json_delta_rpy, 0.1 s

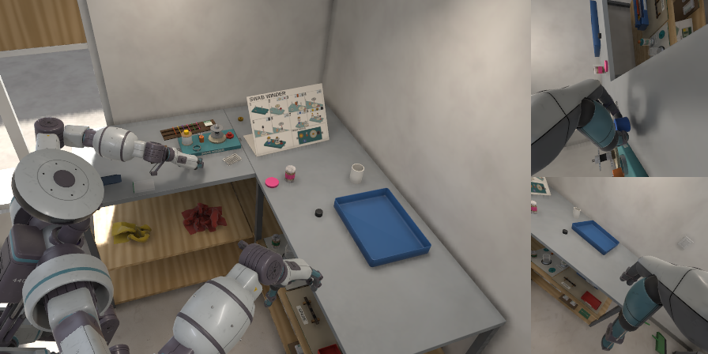R 661 -496 314, 0 0 -100, 100 0 0, 119, tips 21 -14 152, 30 130 154, 6 130 155. L 748 491 37, 60 56 -58, -68 74 1, 15, tips 22 -32 153, 24 -80 154, 9 -56 78. Base. Camera 212 -1084 1387, 38 65 -66, 88 -48 4

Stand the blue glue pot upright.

{"left": {"position": {"x": 0.4, "y": -0.6, "z": -0.8}, "rotation": {"roll": 0.1, "pitch": -0.4, "yaw": 0.0}, "grip": 0.00}}
